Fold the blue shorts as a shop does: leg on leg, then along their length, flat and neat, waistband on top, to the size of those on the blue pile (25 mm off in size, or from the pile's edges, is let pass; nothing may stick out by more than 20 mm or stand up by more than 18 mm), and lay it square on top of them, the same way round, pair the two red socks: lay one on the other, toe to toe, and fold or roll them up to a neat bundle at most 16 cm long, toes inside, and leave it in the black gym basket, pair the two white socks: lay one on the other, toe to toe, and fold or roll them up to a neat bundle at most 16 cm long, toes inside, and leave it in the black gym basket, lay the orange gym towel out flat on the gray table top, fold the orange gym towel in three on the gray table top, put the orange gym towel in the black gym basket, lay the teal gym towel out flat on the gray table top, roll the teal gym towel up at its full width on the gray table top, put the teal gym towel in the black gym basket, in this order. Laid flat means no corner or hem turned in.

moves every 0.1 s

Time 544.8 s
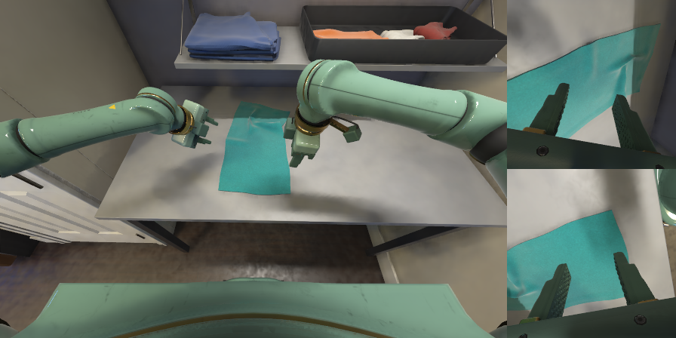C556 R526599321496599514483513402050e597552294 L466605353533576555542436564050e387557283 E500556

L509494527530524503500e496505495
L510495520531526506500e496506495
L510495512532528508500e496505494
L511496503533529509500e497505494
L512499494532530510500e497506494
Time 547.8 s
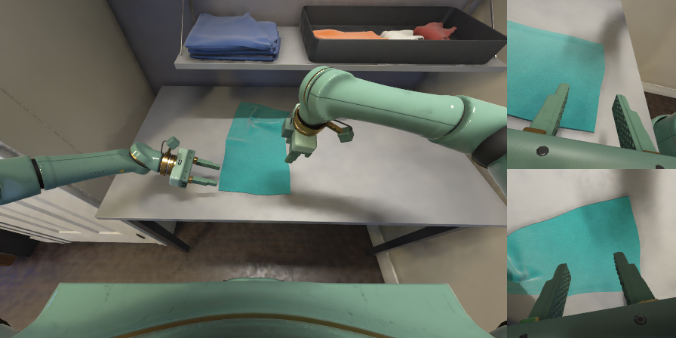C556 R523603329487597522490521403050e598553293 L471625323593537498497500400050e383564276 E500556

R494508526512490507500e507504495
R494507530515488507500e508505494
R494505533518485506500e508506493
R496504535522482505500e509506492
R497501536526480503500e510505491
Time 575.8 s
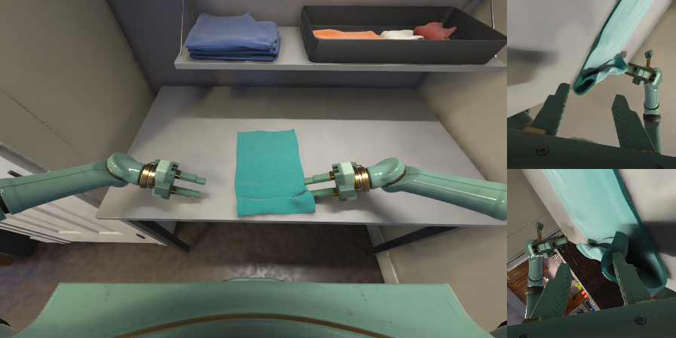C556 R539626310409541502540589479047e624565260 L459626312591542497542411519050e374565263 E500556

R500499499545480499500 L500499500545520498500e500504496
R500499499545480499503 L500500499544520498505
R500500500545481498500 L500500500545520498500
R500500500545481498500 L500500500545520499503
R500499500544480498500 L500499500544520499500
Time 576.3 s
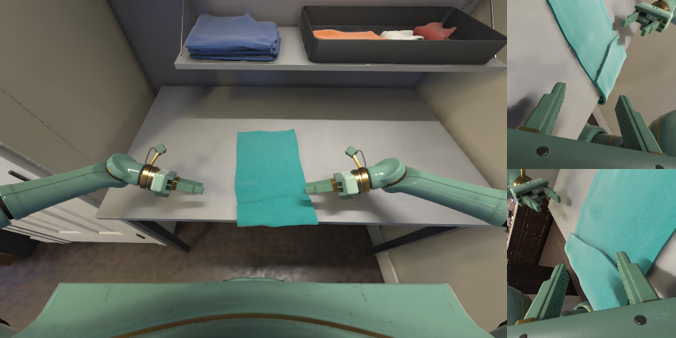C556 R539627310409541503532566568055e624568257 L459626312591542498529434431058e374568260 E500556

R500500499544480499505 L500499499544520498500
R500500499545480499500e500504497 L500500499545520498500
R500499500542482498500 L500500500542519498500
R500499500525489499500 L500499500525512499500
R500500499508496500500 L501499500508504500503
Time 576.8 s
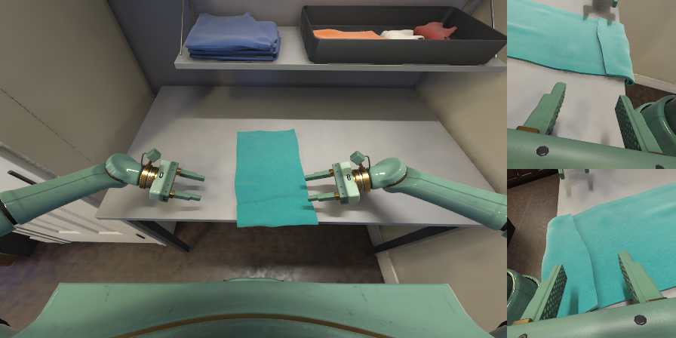C556 R539626310409541503503501600060e624570255 L459626312591541498498499400058e374571258 E500556

hold
hold
hold
hold
B502498501
B507493500
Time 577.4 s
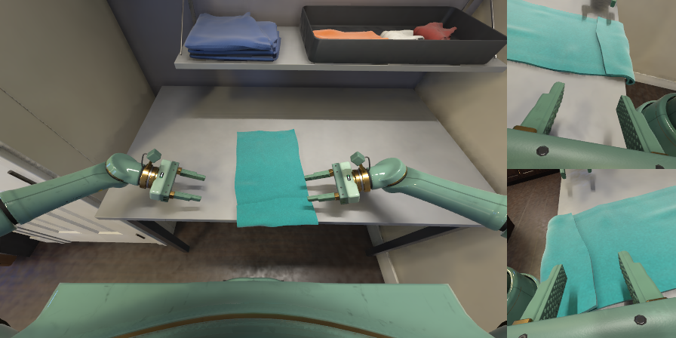C556 R539626310409541503503500600060e624571255 L460626312591541498498499400061e375572259 E500556

L500500500 B513486498
B518480497
B521477497
B521477498
B519480498
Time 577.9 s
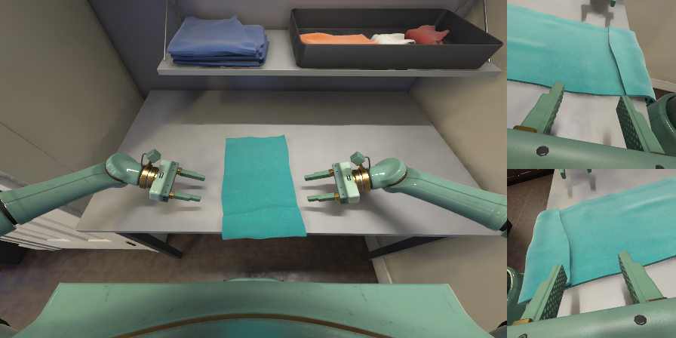C556 R539626310409541502503501600060e624570255 L459626312591542498498499400061e374571258 E500556

B514485498
B507492499
hold
hold
hold
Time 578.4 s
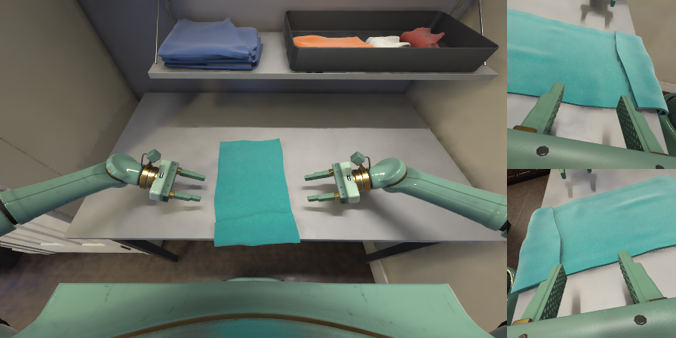C556 R539626310409541502503500600060e624571255 L460626312591541498498499400061e375571258 E500556

hold
hold
hold
hold
hold
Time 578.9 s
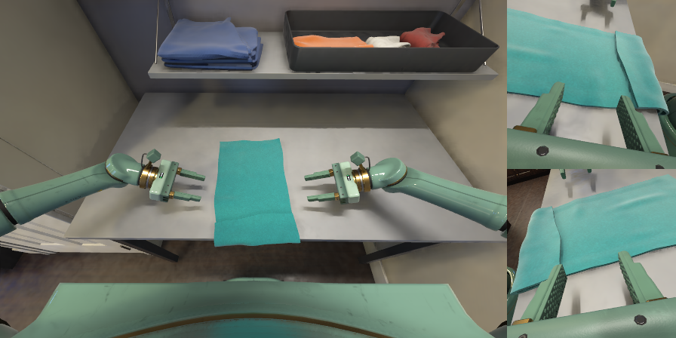C556 R539626310409541502503500600060e624571255 L460626312591541498498499400061e375571258 E500556

R495500500500500499494 L504500495500500501494
R489501499500500498486 L508501490500500502487
R486502499500500497500 L511501488500500503500
R484502499500501496489 L512501487500499503491
R482502499500501496500 L514502486501499503500
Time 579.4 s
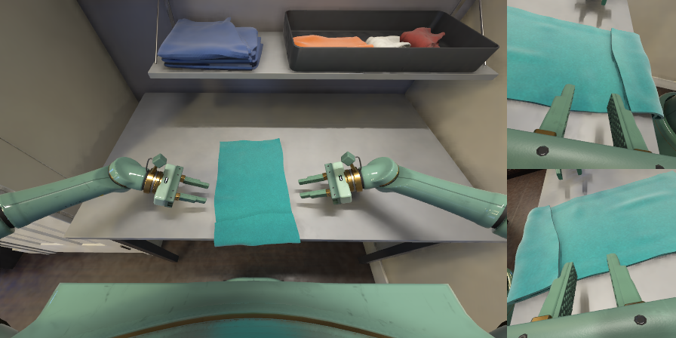C556 R533627310411545503503500600035e622571257 L464626307589545498498499400039e374571257 E500556

R480503499500500495489 L516502485500500503490
R479504499500500495500 L518503485500500504500
R478503499500501495492 L519503486500499505490
R476503498500501496500 L521503486500499505500
R475504498500501496495 L521503487501500504494
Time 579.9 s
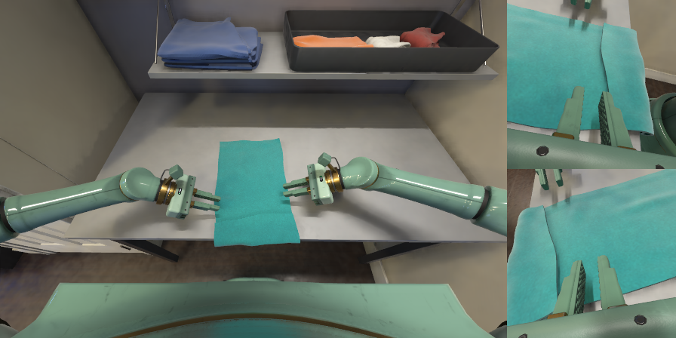C556 R521629309415552504504500600016e618572264 L474628299585552499500499400019e375571259 E500556

R475504498500501497500 L523503489501500504500
R476503498500501497497 L523503490500500504496
R476504497 L525503491500500504500
R477504498500501498494 L524504493500500504500
R479504498500501497500 L522504495500499504500e515503518
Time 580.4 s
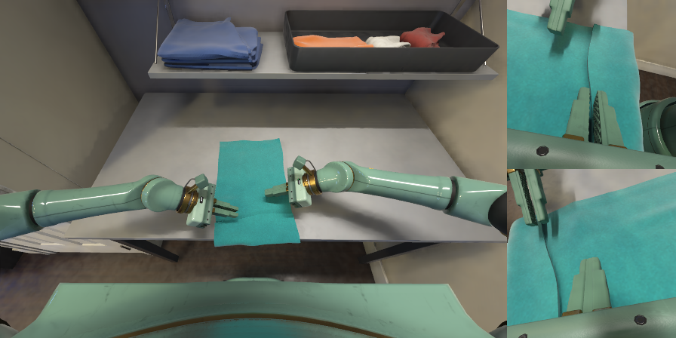C556 R507632308418557505506500600000e611574273 L488630294582558500499500400007e381573267 E500556

R480505498500501498500 L521504495500499504493
R483506499500501499500 L519505496500500503500
R486506500 L516506497
R488507500 L513507499500500501500
R490508500 L510507499
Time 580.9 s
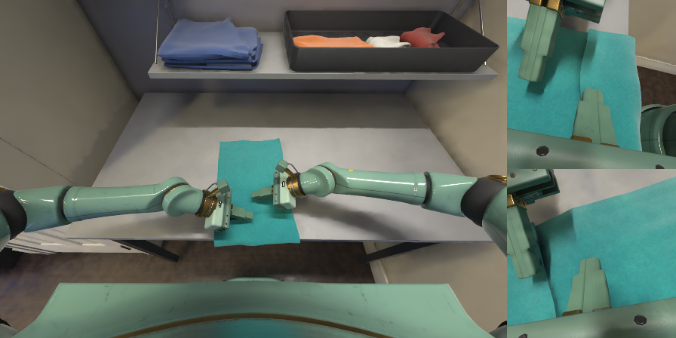C556 R498636308419558506507500600000e604576278 L497634293579561500499500400000e388577273 E500556

R495505500 L506504499
hold
hold
hold
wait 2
L500500501
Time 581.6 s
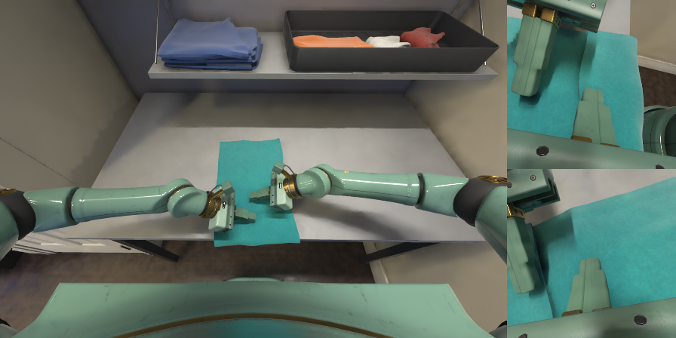C556 R497637308419558506507500600000e602577278 L499635293579562500500500400000e390579273 E500556

hold
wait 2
L500500500
L500502500
L500503499
L500503499
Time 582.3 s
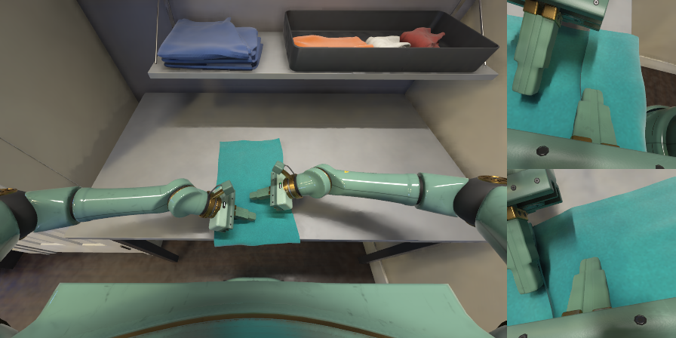C556 R497637308419558506507500600000e602577278 L499636293579562500500500400000e390579273 E500556

L500503499
L501503499
L500502500
L500502500
hold
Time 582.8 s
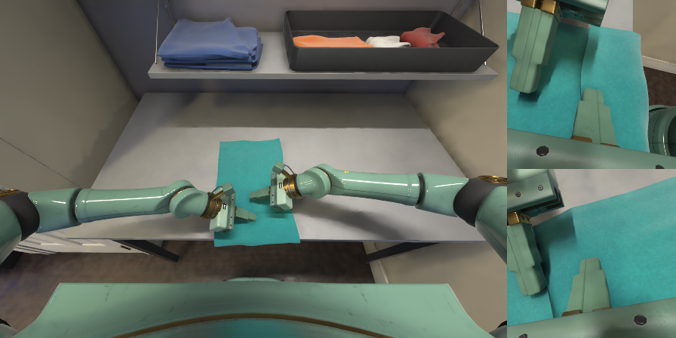C556 R497637308419558506507500600000e602577278 L499637293579561500500500400000e390580273 E500556

L500501499
hold
L500501500
L500501500
L500501500
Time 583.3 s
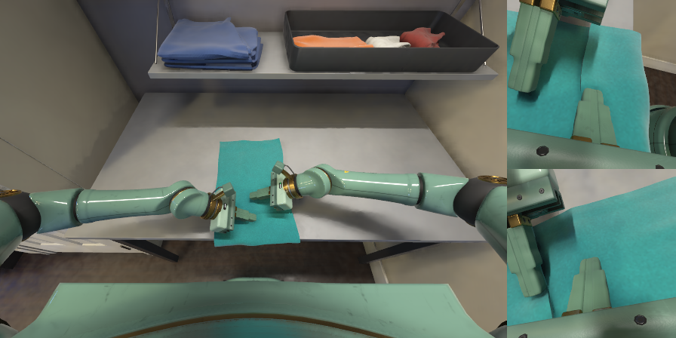C556 R497637308419558506507500600000e602577278 L499638293579561500500500400000e391580273 E500556

L500499500
L500499500
hold
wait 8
R500501500
R500504500
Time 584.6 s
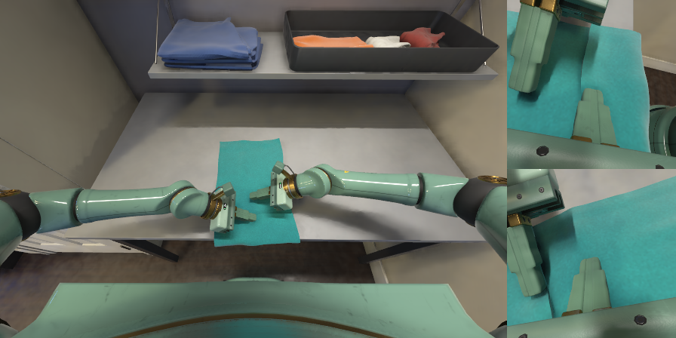C556 R497637308419558506507500600000e602577278 L499638293579561500500500400000e390580273 E500556

R500506500
R500507500
R500507500
R500505499
hold
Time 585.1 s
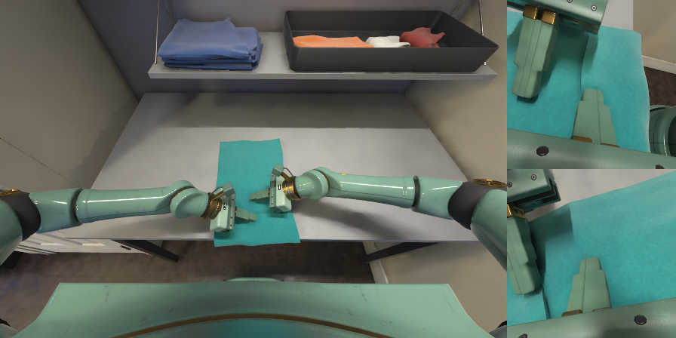C556 R497640308419558506507500600000e601579278 L499638293579562500500500400000e390580273 E500556

hold
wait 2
R501502500
R500502502
R500502505500501499500
R500502507
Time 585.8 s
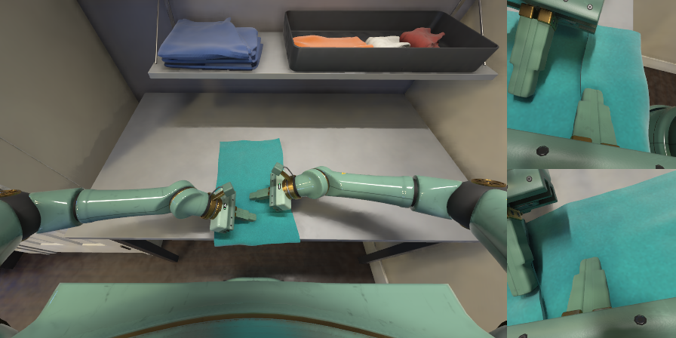C556 R497640310419558506508500600000e601579278 L499638293579561500500500400000e390580273 E500556

R500502508
R500502509500501499500
R500502510
R500501511500502500500
R501501511
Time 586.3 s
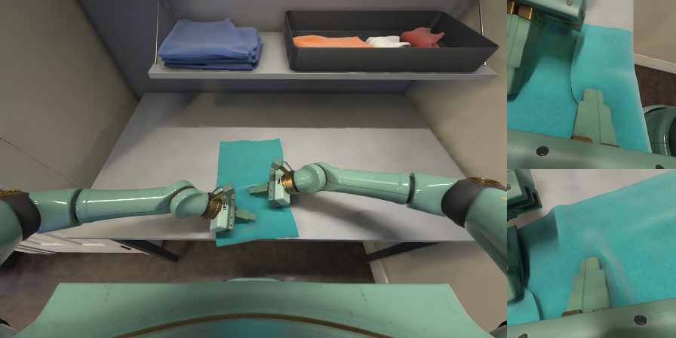C556 R497640314419558507509500600000e600579279 L499638293579561500500500400000e390580273 E500556

R501502511500502499500
R500502512
R500501513
R500501514500502499500
R500502514
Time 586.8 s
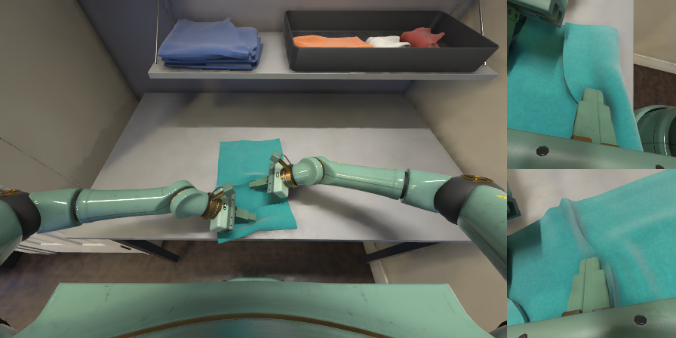C556 R496640320420559509512501599000e597579280 L499638293579561500500500400000e390580273 E500556

R500502514501502499500
R500501514
R500501515500502500500
R500502515500502500500
R500501514500502499500
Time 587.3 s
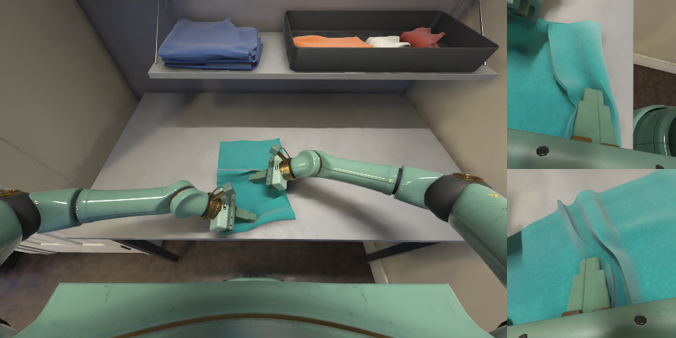C556 R496640327420559511514501599000e594580282 L499638293579561500500500400000e390580273 E500556

R500501515500502499500
R500502515501502499500
R500502515501502499500
R500501515500502499500
R500501515500502500500
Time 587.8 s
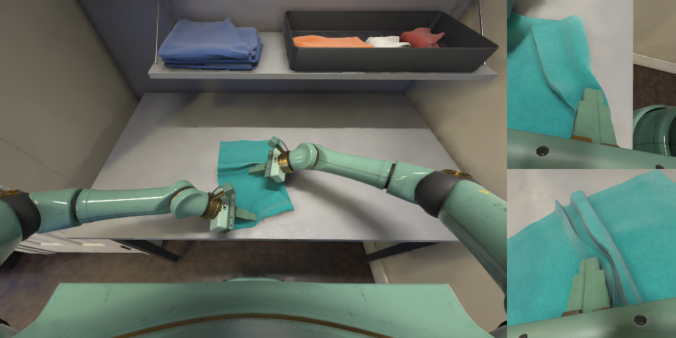C556 R496640335420559513517501599000e591580284 L499638293579561500500500400000e390580273 E500556

R500502515501502500500
R500502514501502499500
R501501514500502499500
R500502514500502499500
R500502513501502500500
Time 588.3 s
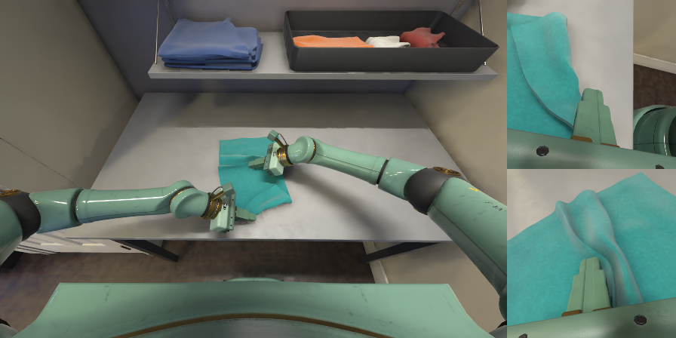C556 R495640342421559515519501598000e587581286 L499638293579562500500500400000e390580273 E500556

R500502512501502500500
R500502511500502499500
R500502511500502499500
R501502511
R501502510500502499500
